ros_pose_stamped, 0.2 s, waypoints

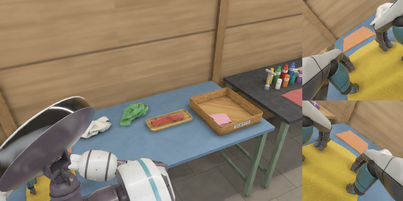R 700 64 822, 1 0 -100, 100 3 1, 49, tips 21 21 153, 30 90 155, 6 91 154. L 697 238 823, 3 0 -100, -100 -2 -3, 50, tips 21 -21 153, 30 -90 155, 6 -91 154. Base. Camera -343 -73 1898, 78 -30 -55, -38 -92 -4
right_pose: {position: {x: 0.6997, y: 0.0637, z: 0.8222}, orientation: {x: 0.698, y: 0.716, z: 0.005, w: 0.005}}
right_gripper: {position: 0.0489}
right_thumb: {thumb_x: 0.0210, thumb_y: 0.0211, thumb_z: 0.1532}
right_index: {index_x: 0.0297, index_y: 0.0900, index_z: 0.1546}
right_middle: {middle_x: 0.0058, middle_y: 0.0906, middle_z: 0.1540}
left_pose: {position: {x: 0.6975, y: 0.2379, z: 0.8227}, orientation: {x: -0.716, y: 0.698, z: -0.012, w: 0.009}}
left_gripper: {position: 0.0496}
left_thumb: {thumb_x: 0.0209, thumb_y: -0.0206, thumb_z: 0.1533}
left_index: {index_x: 0.0298, index_y: -0.0897, index_z: 0.1545}
left_middle: {middle_x: 0.0057, middle_y: -0.0914, middle_z: 0.1542}
base: {forward: 0.0000, left: 0.0000, turn_left: 0.000}

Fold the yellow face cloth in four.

right_pose: {position: {x: 0.7010, y: 0.0633, z: 0.8180}, orientation: {x: 0.699, y: 0.715, z: 0.005, w: 0.008}}
right_gripper: {position: 0.0301}
right_thumb: {thumb_x: 0.0209, thumb_y: 0.0258, thumb_z: 0.1532}
right_index: {index_x: 0.0297, index_y: 0.0851, index_z: 0.1546}
right_middle: {middle_x: 0.0058, middle_y: 0.0867, middle_z: 0.1540}
left_pose: {position: {x: 0.6985, y: 0.2384, z: 0.8176}, orientation: {x: -0.716, y: 0.698, z: -0.014, w: 0.013}}
left_gripper: {position: 0.0404}
left_thumb: {thumb_x: 0.0210, thumb_y: -0.0250, thumb_z: 0.1533}
left_index: {index_x: 0.0298, index_y: -0.0847, index_z: 0.1545}
left_middle: {middle_x: 0.0057, middle_y: -0.0863, middle_z: 0.1542}
base: {forward: 0.0000, left: -0.0001, turn_left: 0.000}
